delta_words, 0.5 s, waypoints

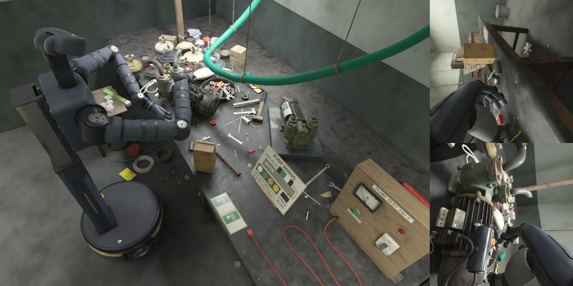R -120 936 1298, 54 80 28, -39 -6 92, 56, tips 15 11 124, 24 82 125, 6 82 125, -10 41 66, -22 39 60. L -273 1106 1207, 63 70 35, -49 0 87, 34, tips 15 -22 125, 24 -71 126, 6 -71 125, -10 -41 66, -22 -39 59. Base. Camera 1932, 0 73 68, 100 0 0

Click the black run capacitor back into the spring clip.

R left 15 down 7 away 18 tipaway 1 cw 22 open 1t500500500i500500500m500500500r500500500l500501500 L right 0 close 1t500500500i500499499m500500500r500500500l500501499 B500500500
